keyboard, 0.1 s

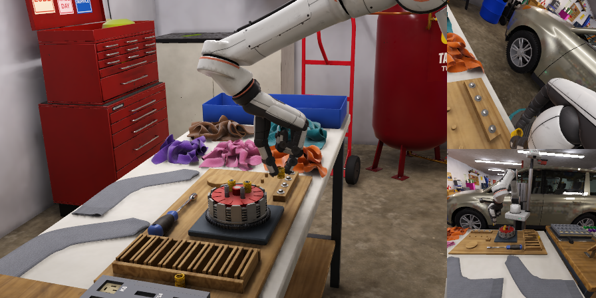R 116 397 1089, 1 100 0, 98 -1 21, 1, tips 21 50 176, 22 84 178, 9 62 91, -14 58 81, -31 59 73. Base. Camera 506, -1 30 95, 100 4 0

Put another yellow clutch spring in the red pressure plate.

> a13 r8 s16 q2 x1
